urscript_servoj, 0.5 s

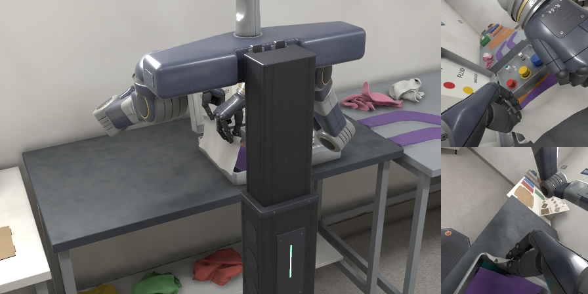R joints 60 34 -76 127 67 -96 -33, 304 -77 143, 0 2 -100, 9 100 2, 0, tips 15 36 126, 26 48 125, 5 50 127, -10 43 56, -22 42 51. L joints 8 66 -66 75 81 -75 -37, 462 -98 152, 0 2 -100, 9 100 2, 0, tips 17 -40 123, 23 -52 124, 3 -46 124, -10 -43 56, -22 -42 51. Torso joints 636. Base. Camera -1145 629 924, 81 -38 -45, -44 -90 -3
servoj([1.0389, 0.5956, -1.3242, 2.2113, 1.1762, -1.6838, -0.5694]) # right
rq_move(255) # right
set_thumb([0.015, 0.036, 0.126]) # right
set_index([0.026, 0.048, 0.125]) # right
set_middle([0.005, 0.050, 0.127]) # right
set_ring([-0.010, 0.043, 0.056]) # right
set_little([-0.022, 0.042, 0.051]) # right
servoj([0.1373, 1.1527, -1.1589, 1.3087, 1.4169, -1.3108, -0.6440]) # left
rq_move(255) # left
set_thumb([0.017, -0.040, 0.123]) # left
set_index([0.023, -0.052, 0.124]) # left
set_middle([0.003, -0.046, 0.124]) # left
set_ring([-0.010, -0.043, 0.056]) # left
set_little([-0.022, -0.042, 0.051]) # left
set_torso([0.636])
set_base([0.000, 0.000, 0.0000])

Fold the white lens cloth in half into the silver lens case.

servoj([1.3131, 0.5064, -1.4184, 2.1880, 1.2187, -1.7165, -0.7956]) # right
set_thumb([0.017, 0.060, 0.117]) # right
set_index([0.021, 0.039, 0.121]) # right
set_middle([0.005, 0.038, 0.121]) # right
set_ring([-0.010, 0.042, 0.057]) # right
set_little([-0.021, 0.042, 0.051]) # right
servoj([0.0291, 1.1725, -1.1859, 1.2153, 1.3772, -1.2778, -0.6102]) # left
set_thumb([0.017, -0.053, 0.117]) # left
set_index([0.022, -0.048, 0.122]) # left
set_middle([0.005, -0.039, 0.120]) # left
set_ring([-0.011, -0.043, 0.055]) # left
set_little([-0.021, -0.041, 0.051]) # left
set_torso([0.635])
set_base([0.000, 0.000, 0.0004])
